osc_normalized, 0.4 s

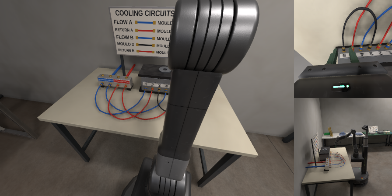R 534 -12 165, 35 5 -94, -14 99 0, 36. Base. Camera -89 27 571, 73 24 -64, 32 -95 0

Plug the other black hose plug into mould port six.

[-0.019, 0.000, 0.016, -0.003, 0.004, 0.000, 0.34, 0.000, 0.000, 0.000]
